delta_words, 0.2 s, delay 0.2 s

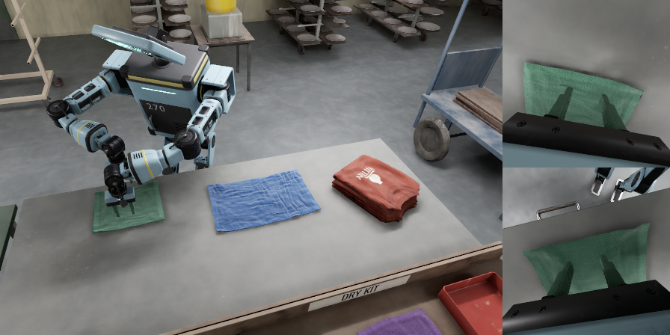R -562 1120 1157, 1 100 -1, 95 -1 30, 50. L -506 1121 972, 0 100 0, -96 0 -30, 50. Base. Camera 2004, 2 66 75, 100 -3 0

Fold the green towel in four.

R left 2 down 15 away 2 L left 1 down 15 away 4 tipaway 0 B500500500
